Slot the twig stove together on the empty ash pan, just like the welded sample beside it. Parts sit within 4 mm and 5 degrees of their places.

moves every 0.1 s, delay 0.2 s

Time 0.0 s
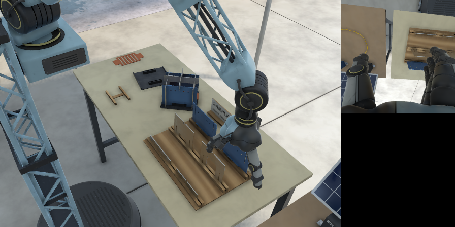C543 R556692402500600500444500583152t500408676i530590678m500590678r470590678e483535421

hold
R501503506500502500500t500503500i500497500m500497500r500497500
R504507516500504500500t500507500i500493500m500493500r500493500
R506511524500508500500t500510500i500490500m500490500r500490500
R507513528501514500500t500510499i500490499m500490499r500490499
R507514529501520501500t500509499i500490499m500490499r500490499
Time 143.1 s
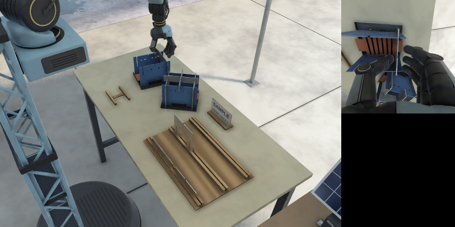C543 R494736631507600502593493537021t500477675i530521678m500521678r470522678e465565580

R500514499t500504500i500495500m500496500r500496500
R500509499t500504500i500495500m500496500r500496500
R500503500t500504500i500495500m500496500r500496500
Rt500504500i500495500m500496500r500496500
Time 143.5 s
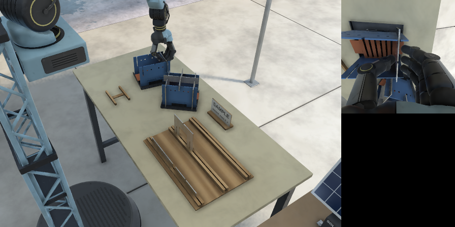C543 R494743631507600502593493537012t500482675i530515678m500517678r470517678e465571582

Rt500504500i500495500m500496500r500496500
Rt500504500i500496500m500496500r500496500
Rt500499500i500499499m500496500r500496500
Ri500500499m500496500r500496500
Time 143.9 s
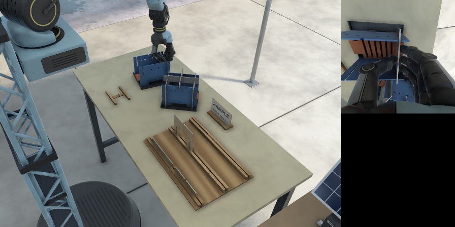C543 R494744631507600502593493537003t500486676i530510678m500512678r470512678e465572582

Rt500505498i500496498m500499499r500499499
Rt500516493i500491497m500495497r500495497
Rt500524488i500486494m500491495r500490495
Rt500525487i500485494m500488495r500488495
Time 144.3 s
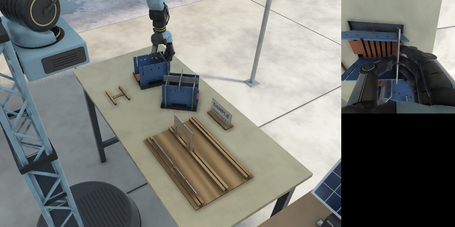C543 R494744631507600502593493537000t500486676i530509678m500509678r470509678e465572582

hold
hold
R500499500501500498500i500485493
R500498500502500497500
R499496501
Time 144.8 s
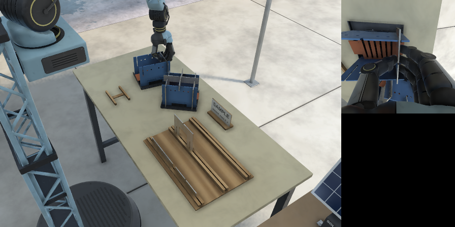C543 R494744631507600502593492537000t500488675i530508678m500508677r470509677e465572582

R499494501501500498500
R500491500
R500489500
R500485500
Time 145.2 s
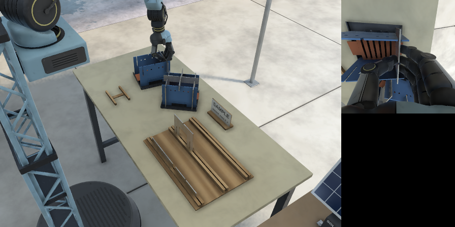C543 R494743631511599504592488536000t500488675i530508678m500509677r470509677e462570584

R500481499
R500476500
R500474500
R500475500
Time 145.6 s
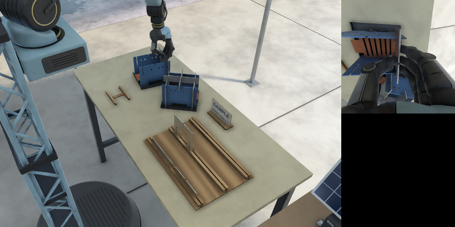C543 R494736631511599505592488536000t500488675i530508678m500509677r470509677e461565583

R500475500
R500473500
R500470499
R500467500
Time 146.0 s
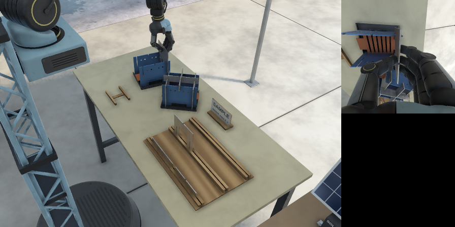C543 R494726631511599505592488536000t500488675i530508678m500509677r470509677e460556580

R500467500e499476487
R500472499e500480488
R500478500e499485491
R500487500
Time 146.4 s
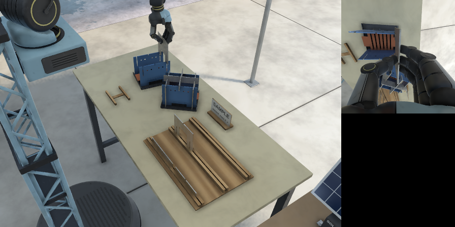C543 R494713631511599505592488536000t500488675i530508678m500509677r470509677e458546575

hold
hold
Rt500522489i500484493
R500497499
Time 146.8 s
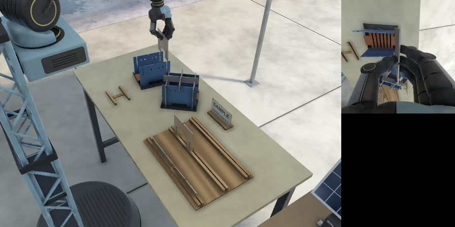C543 R494708631511599505592488536000t500488675i530508678m500509677r470509677e458542573

R501491496
R504484491500499500500
R509479478
R514479465
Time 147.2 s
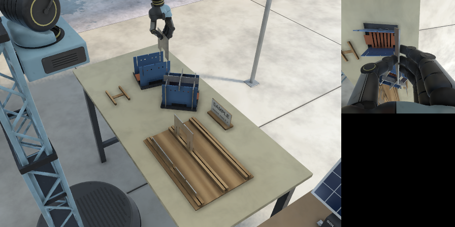C543 R494706630511599505592488537000t500488675i530507678m500508677r470509678e458541572

R519482455499499500500
R521485449499498500500
R522488446499498500500
R523490445499498500500
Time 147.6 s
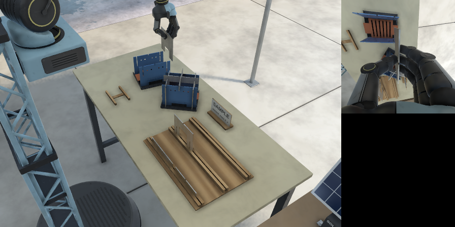C543 R501699614511599504592488538000t500488675i530507678m500508677r470509678e461532563

R523492445499498500500
R523494445499498499500
R523496445499498499500
R522497445498498500500e520493466
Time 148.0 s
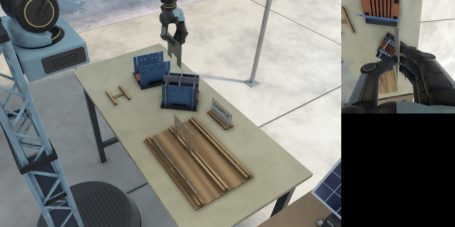C543 R511695591512599504590488541000t500488675i530507678m500508677r470509678e468524549

R522498445498498500500e521495464
R523500445499498500500e519496465
R522503445499498500500e519499466
R522505446499498499500
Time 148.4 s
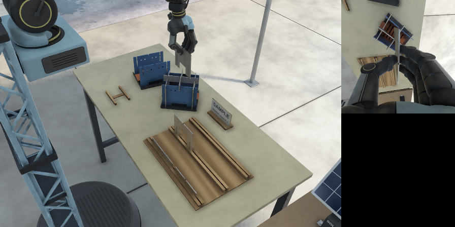C543 R520695568512599503589488544000t500488675i530507678m500508677r470509678e476521535

R522509446499498499500
R523512446499498499500
R522516447499498500500
R521520449499498500500
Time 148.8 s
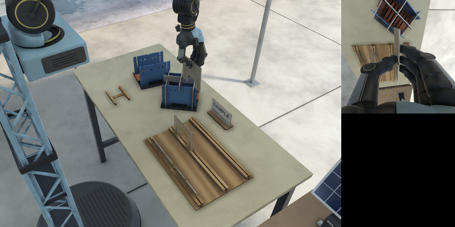C543 R530698545513599502587488547000t500488675i530507678m500508677r470509678e484522522

R519526452499498499500
R518532456499498499500
R515539463500498499500
R513545469500499499500
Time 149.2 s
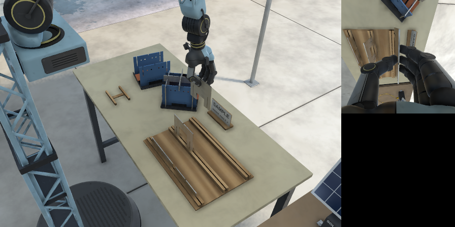C543 R539708524513599501586488550000t500488675i530507678m500508677r470509678e494529509

R508546479
R504542488
R501533496
R500523499
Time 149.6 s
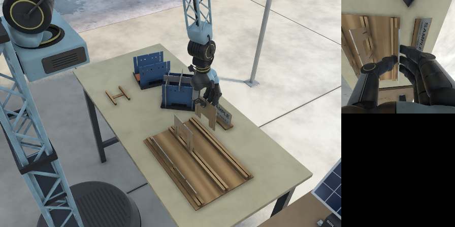C543 R544728512513599501585488552000t500488675i530507678m500508677r470509678e506545505

R499511500
R499502501i500485492m500489495r500487494
hold
hold
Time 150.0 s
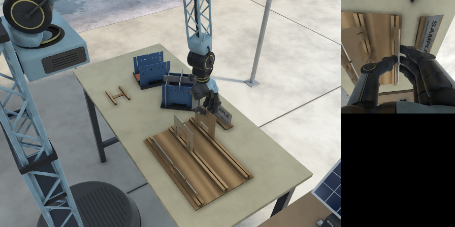C543 R544737511514599501585488551000t500488675i530507678m500508677r470509678e510555508

hold
R500499500500501500500
hold
R500500500
hold
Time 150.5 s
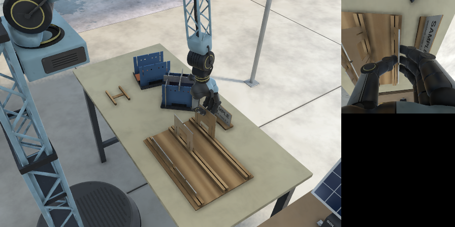C543 R544736511514599501585487551000t500488675i530507678m500508677r470509678e510555509

R500501500
R499501500
R499501500
hold
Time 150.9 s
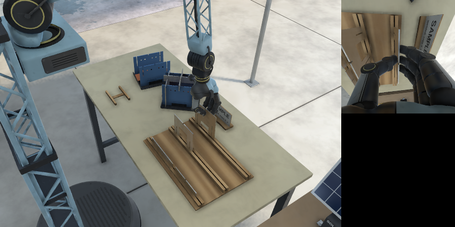C543 R544737511514599501585487551000t500488675i530507678m500508677r470509678e510556509

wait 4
R499499500
hold
hold
hold
R499498500499501500500
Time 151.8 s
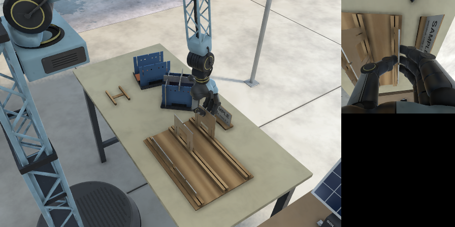C543 R544738511514599501585487551000t500488675i530507678m500508677r470509678e510556509

R500499500
R500499500499501500500
R500500500
hold
R499501501
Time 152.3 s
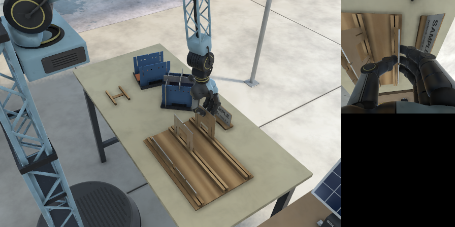C543 R544738511514599500586488550000t500488675i530507678m500508677r470509678e510556511

R499502500
R500502500
R500502500
R500499500
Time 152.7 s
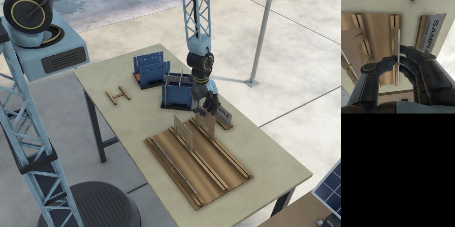C543 R544739511514599500586488550000t500488675i530507677m500508677r470509678e510557512

hold
hold
hold
R499498500t500522489r500486493
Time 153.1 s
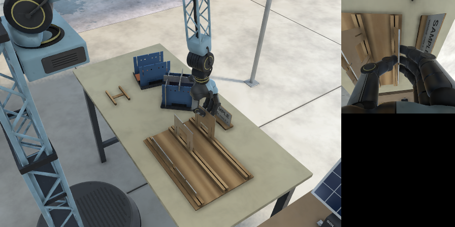C543 R544739511514599500586488550000t500488675i530507677m500508677r470509678e510557512

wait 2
R500498500
hold
R500499500
R500501500
R500502500
R500502499
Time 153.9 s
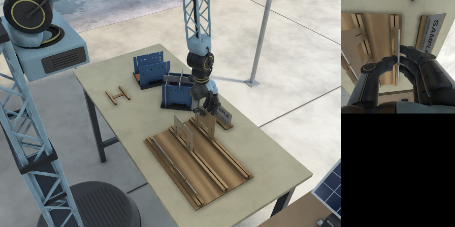C543 R544739511514599500586488550000t500488675i530507677m500508677r470509677e510557512

R500498500
hold
R500499500
hold
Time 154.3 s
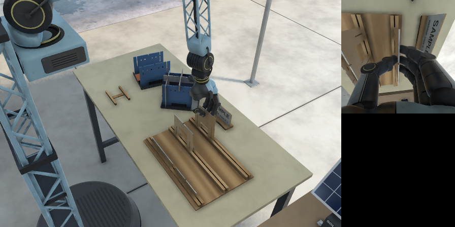C543 R544739512514599500586488550000t500488675i530507677m500508677r470509677e510557512

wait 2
R500499500
R500499500500499499500
hold
R500499501500499500500
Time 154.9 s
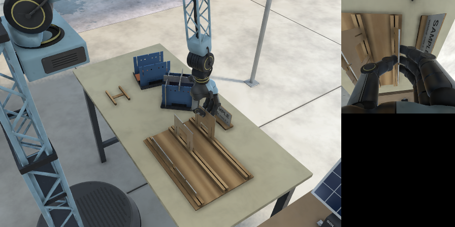C543 R544739511514599500586488550000t500488675i530507677m500508677r470509677e510557512

R500500500500498500500
hold
R500499500
R500499500
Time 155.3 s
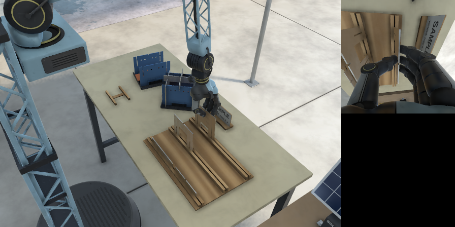C543 R544739512515599500585487552000t500488675i530507678m500508677r470509677e510558512

R500500500
R499501499500501500500
R499502499501502501500
R500503498
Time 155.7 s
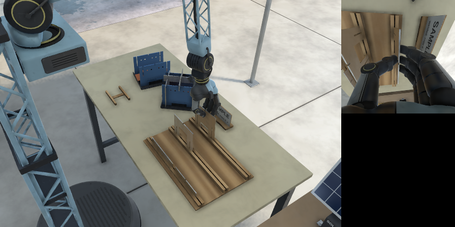C543 R544739512515599500585487552000t500488675i530507678m500508677r470509677e510558513

R501504497501501501500
R501503498502500501500
R501503498503500501500
R502503496503500502500
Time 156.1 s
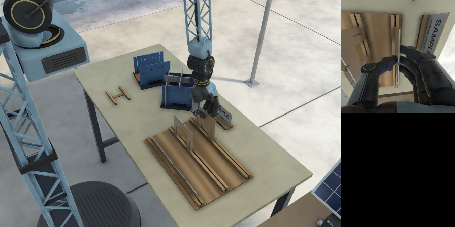C543 R544741511513599501586488550000t500488675i530507678m500508677r470509677e511559510

R502502496
hold
R499499501501500500500
R499499501
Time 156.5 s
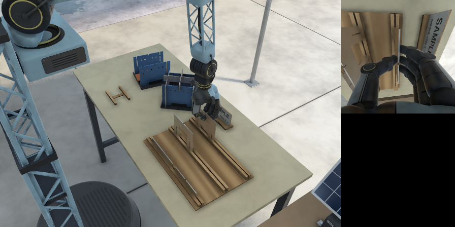C543 R545743510511599504586488550000t500488675i530507678m500508677r470509677e514561501

hold
Rt500512495i500491496m500494498r500492497
Rt500501500i500499500m500499500r500499500
Rt500499500i500501500m500501500r500501500
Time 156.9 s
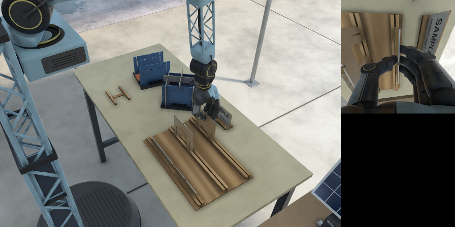C543 R545743510511599505586488549000t500488675i530507678m500508677r470509677e514561500

R500498500
R500498500t500500499i500501499m500501499r500501499
Rt500500499
R499495500t500496499i500505500m500504500r500504500
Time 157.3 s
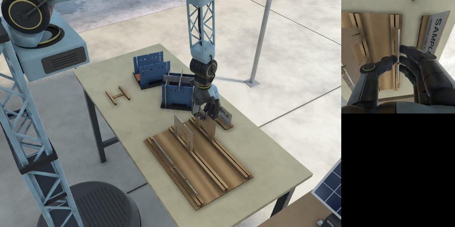C543 R545743510511599505586488549001t500485676i530509678m500510678r470511678e514561499

R499486500t500491499i500511500m500509500r500508500
R498474503t500488501i500514501m500512501r500511501
R494463510t500487501i500514501m500513501r500513501
R487462523500501501500t500491501m500510501
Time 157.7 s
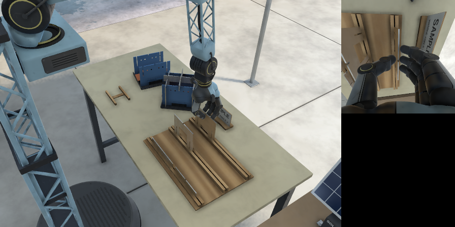C543 R545739510511599505586488549012t500480675i530516678m500516677r470516677e513558499

R477472539500501502500t500495500i500505500m500506500
R471485551501501503500
R469492556501502503500
R468494556501502503500i500501500
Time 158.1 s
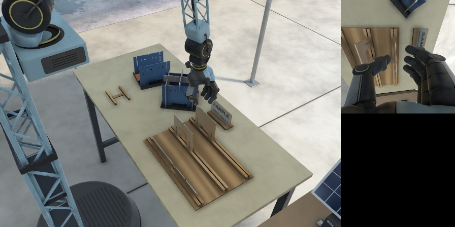C543 R538725522510599505587488548034t500470676i530527678m500527678r470527678e506545504

R467496555501502503500
R468498555501502504500
R469498556502502504500
R469499555502502503500
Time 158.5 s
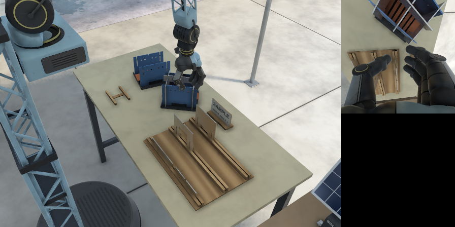C543 R524723546506600507589491545034t500470676i530528678m500528678r470527678e499542522

R468499555502503503500
R467500555502503503500
R468500555501502503500
R469500555502502503500
